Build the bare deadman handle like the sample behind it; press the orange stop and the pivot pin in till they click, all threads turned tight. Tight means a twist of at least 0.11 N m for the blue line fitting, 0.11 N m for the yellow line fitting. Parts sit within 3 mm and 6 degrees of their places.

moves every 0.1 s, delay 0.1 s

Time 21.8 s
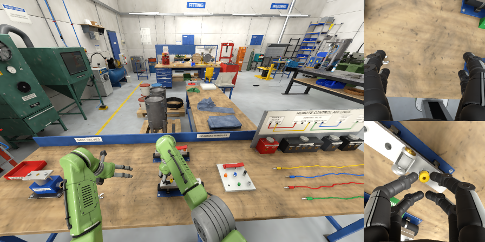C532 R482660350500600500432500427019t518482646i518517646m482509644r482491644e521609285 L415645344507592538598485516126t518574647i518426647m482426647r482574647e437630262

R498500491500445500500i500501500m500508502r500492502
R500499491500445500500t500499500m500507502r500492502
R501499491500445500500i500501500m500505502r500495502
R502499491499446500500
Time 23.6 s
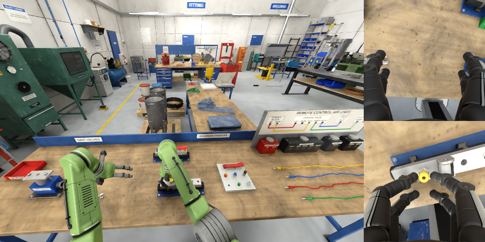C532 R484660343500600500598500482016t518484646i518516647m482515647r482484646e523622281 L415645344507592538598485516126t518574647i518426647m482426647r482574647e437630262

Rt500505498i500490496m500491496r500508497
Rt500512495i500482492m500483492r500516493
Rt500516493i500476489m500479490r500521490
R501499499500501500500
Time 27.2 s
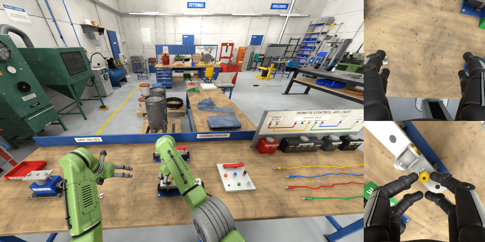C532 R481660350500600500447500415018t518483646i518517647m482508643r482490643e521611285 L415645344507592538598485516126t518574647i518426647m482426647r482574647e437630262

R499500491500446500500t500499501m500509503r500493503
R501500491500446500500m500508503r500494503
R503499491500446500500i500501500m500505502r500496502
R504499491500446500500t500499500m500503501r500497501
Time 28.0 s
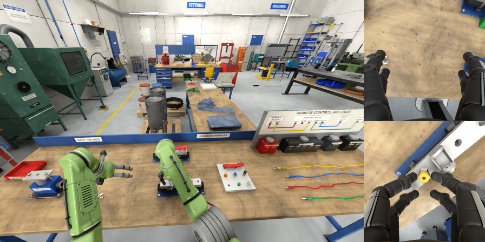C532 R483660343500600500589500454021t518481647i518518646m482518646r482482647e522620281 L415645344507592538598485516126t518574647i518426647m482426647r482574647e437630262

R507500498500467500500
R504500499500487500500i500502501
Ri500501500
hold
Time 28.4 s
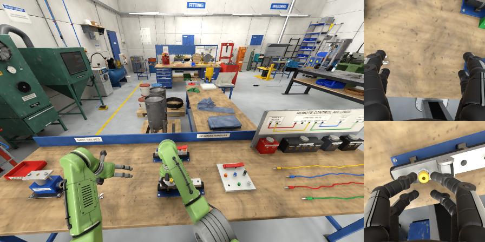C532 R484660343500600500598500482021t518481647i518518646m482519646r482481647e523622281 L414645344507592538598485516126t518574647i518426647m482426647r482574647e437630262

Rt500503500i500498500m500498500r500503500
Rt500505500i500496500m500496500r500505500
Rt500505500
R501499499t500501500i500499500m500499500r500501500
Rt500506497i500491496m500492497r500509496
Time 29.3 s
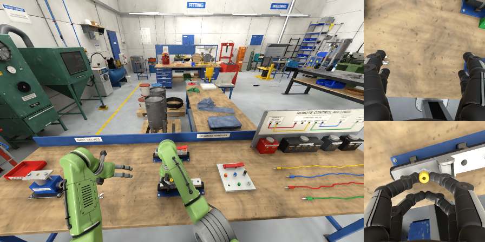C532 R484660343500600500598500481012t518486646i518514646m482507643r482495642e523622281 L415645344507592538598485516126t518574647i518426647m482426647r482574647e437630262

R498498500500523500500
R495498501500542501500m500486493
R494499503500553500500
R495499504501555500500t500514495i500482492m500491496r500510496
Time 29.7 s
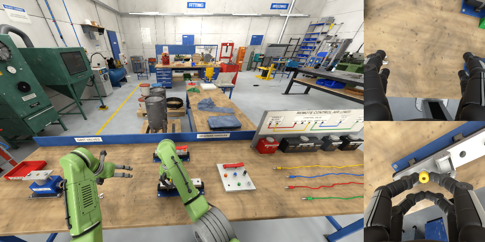C532 R483660343500600500588500453012t518486646i518514646m482506643r482495643e522620281 L415645344507592538598485516126t518574647i518426647m482426647r482574647e437630262

R496499506501555500500t500514494i500481491m500490495r500511495
R497499506501554500500m500489495
R499499507500554500500t500513494i500482492m500491495r500509495
R500499507500554501500t500512495i500484493m500492496r500508496e499490506
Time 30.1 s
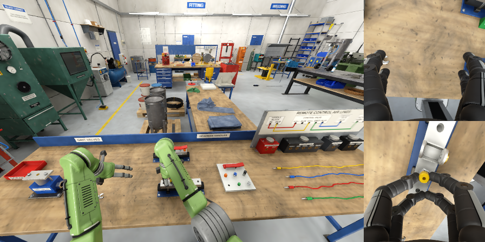C532 R481660346501600500530500405012t518486646i518514646m482506643r482495643e521615283 L415645344507592538598485516126t518574647i518426647m482426647r482574647e437630262

R502499507501555501500m500493497r500507497e500492505
R504499507501555500500t501511496i500485494m500494497e500492505
R505499506500555500500r500506497
R506499505500555500500
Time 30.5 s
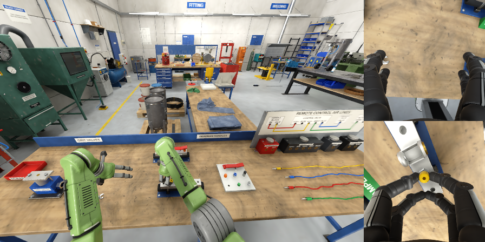C532 R481661350500600500447500415013t518486646i518514646m482507643r482495643e521611285 L415646344508592538598485516126t518574647i518426647m482426647r482574647e437631261

R508499504500555500500t500510495i500486494m500494497r500505497
R509499503500554500500t500510496i500487495m500495498r500504498
R509499501500554500500t500509496m500496498
R509499500500551500500t500510496i500485494m500494498r500506498e504499500
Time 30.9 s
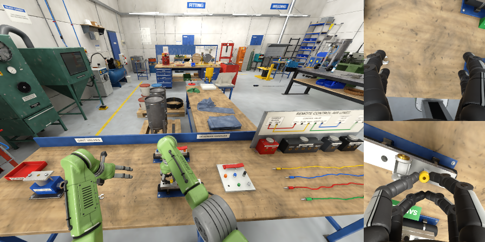C532 R483661351500600500405500468013t519486646i518514646m482507643r482495643e522608285 L415646344507592538598485516126t518574647i518426647m482426647r482574647e437631261

R506499499500533500500m500494497r500506497e502503500
R503499499500514500500t500511496r500507497e500502501
Rt500509497i500487495m500496498r500504498
Rt500505498i500492497m500501500r500499500
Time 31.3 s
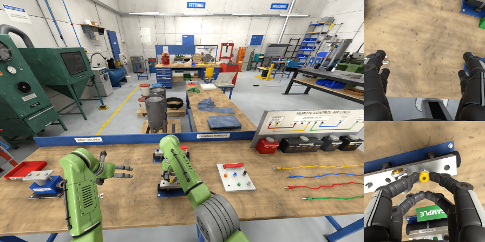C532 R486660352500600500401500516013t519486646i518514646m482507643r482495643e523607285 L414645344507592538598486516126t518574647i518426647m482426647r482574647e437630261

Rt500503499i500496499m500502501r500498501
R501499499500498500500t500501499i500498499m500500501r500500501
R500499499500494500500t500500499i500500499m500499500r500501500
R497499499500477500500t500499500i500501500m500500499r500500499
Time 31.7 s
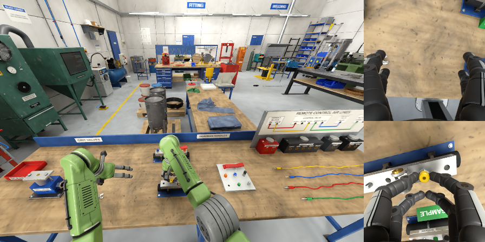C532 R485660352500600500401500513015t519484646i518516646m482508644r482494644e523607285 L415646344507592538598485516126t518574647i518426647m482426647r482574647e437630261

R494499498500458500500t500499500i500501500m500501499r500499499
R493499497500447500500t500498500i500502500m500502499r500498499
R493499496500445500500t500497500i500503500m500503500r500497500
R494499494500445501500t500498500i500501500r500497501
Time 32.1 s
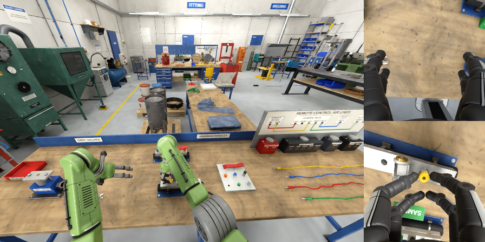C532 R482660351500600500414500449020t519482646i518518646m482510643r482492643e521609285 L415646344507592538598485516126t518574647i518426647m482426647r482574647e437630261

R496499493500445501500i500501500m500505502r500493502
R497500492500446500500m500506502r500492502e498514498 Le500499501
R498500491500445500500m500506502r500493502
R499500491500445500500m500504502r500495502
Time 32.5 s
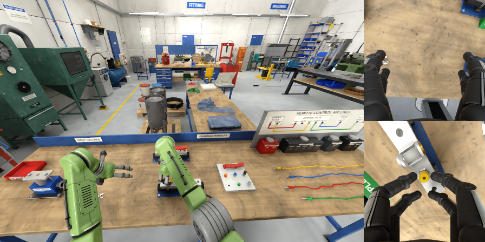C532 R481660349500600500465500407022t519481647i518519646m482515645r482485645e521612285 L415645344507592538598485516126t518574647i518426647m482426647r482574647e437629261

R501499491500446500500
R503500491500446500500
R504499491500445500500m500501500
R505499492500445500500
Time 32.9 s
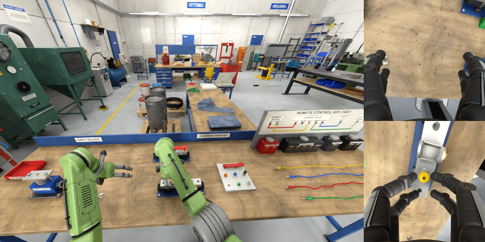C532 R481660345500600500549500413022t519481647i518519646m482518647r482482646e521618282 L415645344507592538598485516126t518574647i518426647m482426647r482574647e437629261

R506499493500446500500
R508499494500446500500
R509500495500449500500
R507500498500467500500
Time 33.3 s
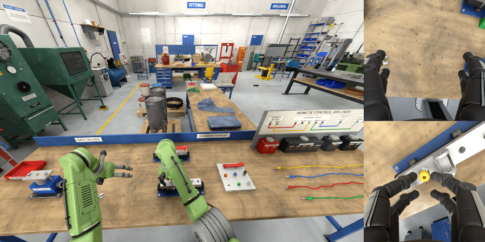C532 R483659343500600500593500462021t519481647i518518646m482519646r482482646e522621281 L415645344507592538598485516126t518574647i518426647m482426647r482574647e437629261

R503500499500487500500
Ri500501501
hold
Rt500503500i500498500m500498500r500502500
Rt500505500i500495500m500495500r500505500
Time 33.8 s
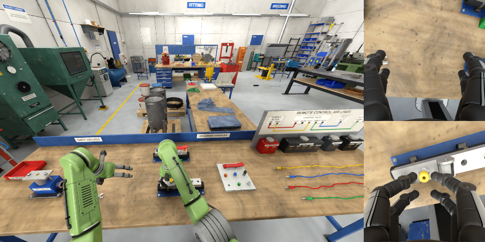C532 R484660343500600500598500482022t519481647i518519647m482519646r482482646e523623281 L414645344507592538598485516126t518574647i518426647m482426647r482574647e437629261

Rt500505500i500495500
Rt500501499i500497499m500498499r500502499
Rt500507497i500489495m500491496r500509496
Rt500513494i500481491m500483492r500517492
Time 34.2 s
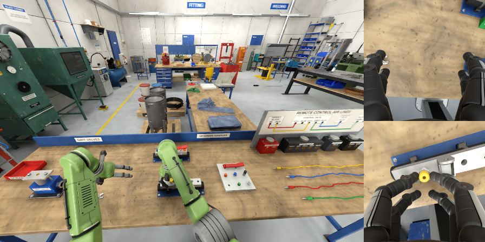C532 R484659343500600500598500481016t519484646i518516647m482514646r482486646e523623281 L415645344507592538598485516126t518574647i518426647m482426647r482574647e437629261

Rt500516493i500477489m500480490r500520490
R501499499500501500500t500516493m500486493r500514493
R500499499500505500500t500516493i500477489m500486494r500514494
R498499500500523500500
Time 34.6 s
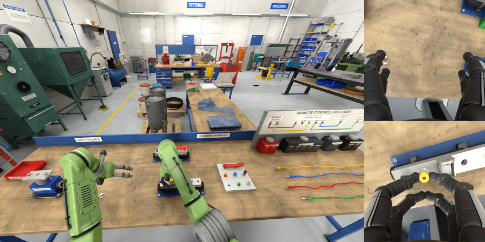C532 R484660343500600500598500481012t519486646i518514646m482506642r482495642e523623281 L415645344507592538598485516126t518574647i518426647m482426647r482574647e437629261

R495499502500542500500t500516493
R494499503500552500500
R495499504500554501500t500513495i500481492m500491495r500509495
R496499505501555501500i500480492m500490495r500510495
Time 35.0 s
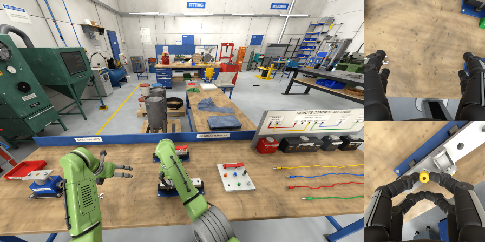C532 R482660344501600500578499437012t519486646i518514646m482506643r482495643e522619282 L415645344507592538598485516126t518574647i518426647m482426647r482574647e437629261

R498499506501555500500
R499499507500555500500i500481492m500490495r500509495
R500499507500555500500t500512495i500483493m500492496r500508496
R502499507500554500500i500484493m500493497r500507497
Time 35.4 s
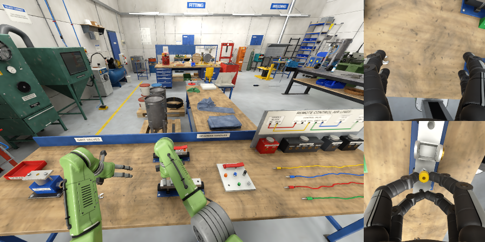C532 R480660347500600500502500400012t518486646i518514646m482506643r482495643e521613284 L415645344507592538598485516126t518574647i518426647m482426647r482574647e437629261

R504499507500554500500t500511495i500485493m500494497r500506497
R505499506500555500500t500509496i500487495m500496498r500504498
R506499505501555500500t500510496i500485494m500495497r500505497
R508499504501554500500t500511496m500494497r500506497
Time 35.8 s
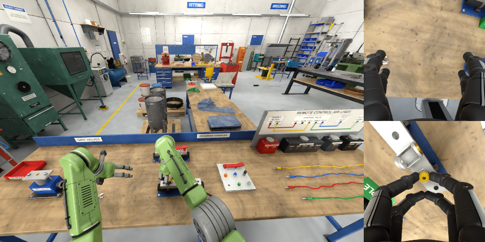C532 R481660350500600499439500421013t518486646i518514646m482506643r482494643e521609285 L415645344507592538598485516126t518574647i518426647m482426647r482574647e437629261

R509499503500554500500t500512495i500483493m500492497r500508497
R509499501500554500500i500482492m500491496r500509496e504493501
R509499500500551500500t500512495m500492497e504497499
R506499499501534500500i500483493m500493497r500507497e503500500
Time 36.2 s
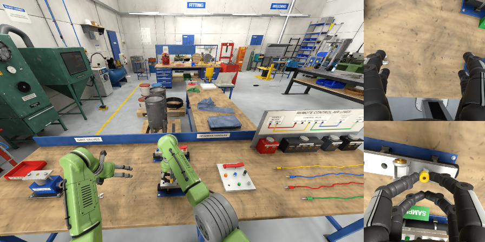C532 R485660352500600500400500495013t518486646i518514646m482506643r482495643e523605285 L415645344507592538598485516126t518574647i518426647m482426647r482574647e437629261

Rt500511496i500484494e501500501
R501499499500502500500
Rt500510496i500485494m500495497r500505497
Ri500486495m500495498r500504498
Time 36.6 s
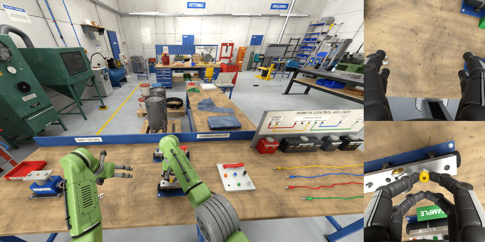C532 R485660352500600500401500515013t518486646i518514646m482506643r482494643e523605285 L415645344507592538598485516126t518574647i518426647m482426647r482574647e437629261

Rt500507497i500490496m500497499r500503499
R501499499500499500500t500502499i500497499m500499500r500501500
R500499499500494500500t500499500i500501500m500501500r500499500
R497499499500477501500t500499500i500501500
R494499499500458501500t500498500i500501500m500502500r500498500
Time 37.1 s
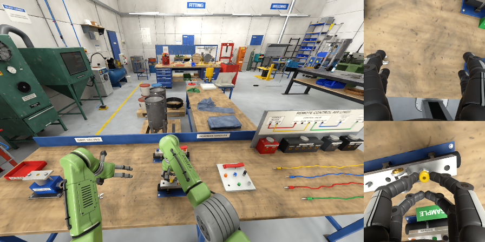C532 R485660352501600500401501512015t518485647i518516647m482507644r482493644e523605285 L415645344507592538598485516126t518574647i518426647m482426647r482574647e437629261

R493500497500448500500t500498500i500502500m500502500r500498500
R494499496501446500500t500497500i500503500m500503500r500497500
R494499494500445500500t500499500i500502500m500504501r500495501
R495500493500445500500m500506502r500493502
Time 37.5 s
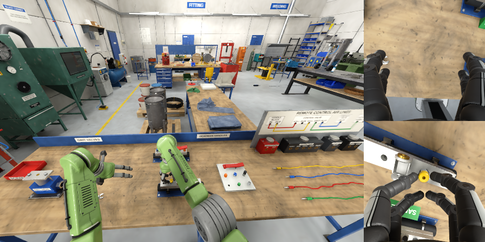C532 R482660351500600500414500449020t518482647i518518647m482510644r482491644e522608285 L415645344507592538598485516126t518574647i518426647m482426647r482574647e437629261

R497500492500445500500m500506502r500493502
R498499491500446500500m500505502r500494502
R500499490500446500500m500504501
R501499491500446500500
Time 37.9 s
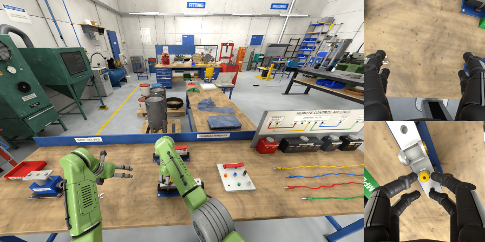C532 R480660348500600500474500403021t518481647i518519647m482516646r482484646e521612284 L415645344507592538598485516126t518574647i518426647m482426647r482574647e437629261

R503500491500446500500
R504500491500446500500
R505499492500445500500r500499500
R507499493500445500500
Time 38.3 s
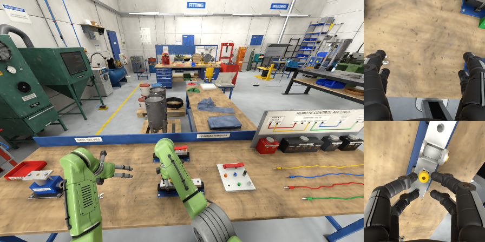C532 R481660345500600500557500418021t518481647i518519647m482518646r482482646e522618282 L415645344507592538598485516126t518574647i518426647m482426647r482574647e437629261

R508500494500445500500
R508500496500449500500
R506500498500467500500
hold
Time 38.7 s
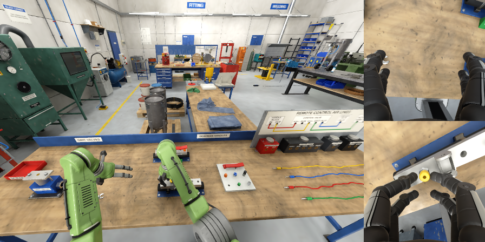C532 R483660343500600501596500471020t518482647i518518646m482518646r482481646e523621281 L415645344507592538598485516126t518574647i518426647m482426647r482574647e437629261

R502499499500498500500
hold
Rt500503500i500497500m500498500r500502500
Rt500505500i500495500m500496500r500504500
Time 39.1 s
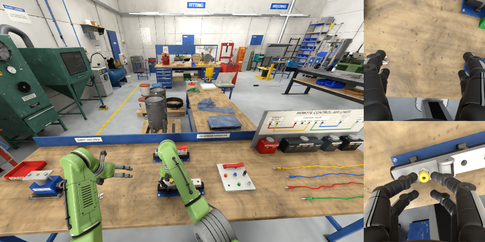C532 R484660343500600500598500482020t518482647i518518647m482518646r482481646e523622280 L415645344507592538598485516126t518574647i518426647m482426647r482574647e437629261

Rr500504500
Rt500501500i500499500m500499500r500501500
Rt500507497i500490496m500492497r500508497
Rt500513494i500481492m500484493r500517493
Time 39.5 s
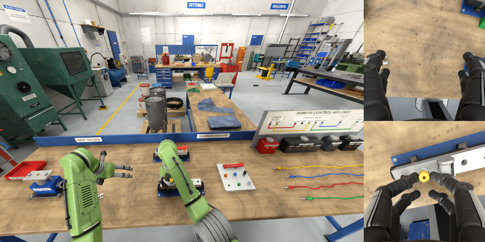C532 R484660343500600500598500482016t518484647i518516647m482515646r482485646e523622281 L415645344507592538598485516126t518574647i518426647m482426647r482574647e437629261

Rt500516493i500477489m500481491r500520491
R501499499500501500500r500513493
R500499499500506500500t500516493i500478490m500489495r500511495
R498499501500523500500t500515494i500480491m500490496r500510496
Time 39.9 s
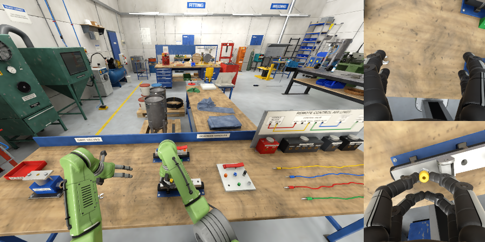C532 R484660343500600500598500481012t518486646i518514646m482506642r482495642e523622280 L415645344507592538598485516126t518574647i518426647m482426647r482574647e437629261

R495499502500542500500m500491496r500509496
R494499503500552500500t501513494i500481492m500492496r500508496
R495499505500554500500t501512495i500483493m500493497r500507497
R496499506501555500500t501511496i500484494m500495498r500505498
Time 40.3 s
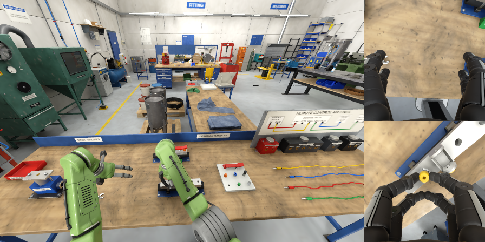C532 R482660344501600500571499430012t518486646i518514646m482506643r482494643e522618281 L415645344507592538598485516126t518574647i518426647m482426647r482574647e437629261

R498499506501555500500i500485494r500504498
R499499507501555501500t500510496m500496498e498491505
R501499507500554501500t500509496i500487495m500497499r500503499e499492506
R502499507500554500500t500508497i500488496m500499500r500502500
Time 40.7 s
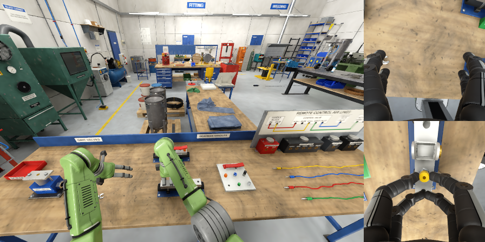C532 R480660348500600500492500400013t518486647i518514646m482506643r482494643e521613283 L415646344507592538598485516126t518574647i518426647m482426647r482574647e437630261

R504499507500555500500i500489496r500501500
R505499506500555500500
R507499505500555500500t500507497i500490496m500500499r500500499
R508499504500554500500i500491497m500501500r500499500
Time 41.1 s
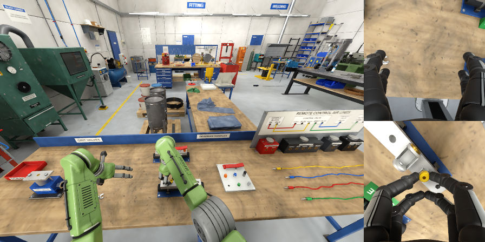C532 R482661350500600499432500427013t518486647i518515647m482507644r482493644e521610285 L415646344507592538598485516126t518574647i518426647m482426647r482574647e437630261

R508499503501554500500t500506498
R509499501501555500500t500508497i500489496m500498500r500502499e504496500
R509499499500552500500t500509497i500487495m500496499r500504499e504501500
R506499499500533500500
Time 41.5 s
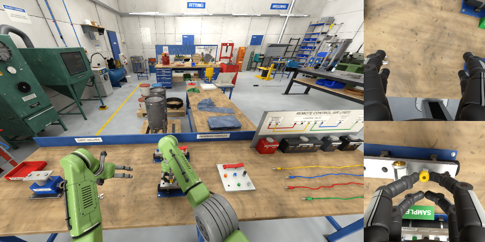C532 R485661352500600500400500504013t518486647i518515647m482507644r482493643e523606285 L415646344507592538598485516126t518574647i518426647m482426647r482574647e437630261

R503499499500513500500i500488495m500498499r500502499
R501499499t501507497i500490496m500500499r500500499
Rt501506498i500492497m500502501r500498501
Rt500504499i500494498
